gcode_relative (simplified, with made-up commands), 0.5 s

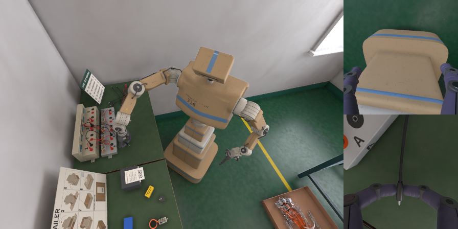R 525 -327 833, 4 3 -100, -100 -6 -4, 7, tips 0 -14 129, 0 10 130. L 26 314 501, -13 -23 -96, 99 7 -15, 126, tips 0 75 146, 0 -74 147. Base. Camera 789 224 1890, -51 -33 -80, -57 82 2

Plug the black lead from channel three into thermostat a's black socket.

T1 G91 G1 X2.1 Y-1.7 Z12.8 A-1.9 B-2.3 C1.8 S0.0
T1 M100 (thumb) 0.0 7.2 -4.3
T1 M100 (index) 0.0 -10.6 -6.9
